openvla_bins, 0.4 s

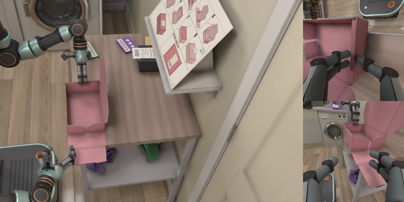R -344 187 1254, 9 -58 81, 100 4 -9, 65, tips 0 -41 146, 12 42 147, -12 41 147. L -304 -87 1472, 0 93 36, -21 -36 91, 13, tips 0 15 142, 12 -14 144, -12 -15 144. Base. Camera 1967, 10 -64 -76

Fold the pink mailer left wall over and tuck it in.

102 170 153 139 190 125 122 128 129 128 128 127 128 128 127 128 129 118 119 116 129 126 35 128 143 135 128 122 133 128 121 132 128 128 128
